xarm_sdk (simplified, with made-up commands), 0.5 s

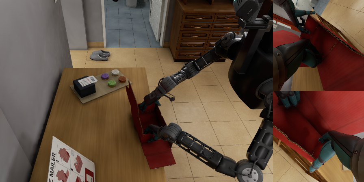R 512 -104 53, -11 -29 -95, 97 19 -16, 96, tips 15 -13 123, 23 104 125, 6 105 125, -10 40 66. L 547 117 21, 43 6 -90, -14 99 0, 0, tips 15 -42 122, 20 -54 122, 1 -54 125, -13 -54 122. Base. Camera 719 830 1017, -9 -75 -66, -100 8 5
right.set_servo_cartesian([512.1, -103.9, 53.2, -170.3, 14.9, 103.4])
right.set_gripper_position(850)
right.move_thumb(14.9, -13.0, 122.7)
right.move_index(23.3, 104.3, 124.8)
right.move_middle(6.4, 105.0, 125.3)
right.move_ring(-9.8, 39.8, 66.3)
left.set_servo_cartesian([547.0, 117.1, 20.9, -179.7, 25.6, -171.6])
left.set_gripper_position(0)
left.move_thumb(14.9, -42.1, 122.2)
left.move_index(20.4, -54.3, 122.4)
left.move_middle(0.9, -53.9, 124.9)
left.move_ring(-12.9, -54.2, 121.6)
base.move(0.0, 0.0, 0.0)

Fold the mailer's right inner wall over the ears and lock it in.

right.set_servo_cartesian([500.4, -103.9, 27.1, -165.6, 13.7, 104.6])
right.move_thumb(17.1, -12.1, 123.5)
right.move_index(22.9, 106.0, 124.1)
right.move_middle(1.4, 105.9, 125.3)
right.move_ring(-12.1, 42.6, 70.6)
left.set_servo_cartesian([538.7, 121.0, 3.3, -179.9, 29.0, -171.2])
left.move_thumb(18.9, -67.5, 109.7)
left.move_index(20.1, -44.1, 118.1)
left.move_middle(5.0, -38.8, 116.9)
left.move_ring(-11.7, -47.3, 118.3)
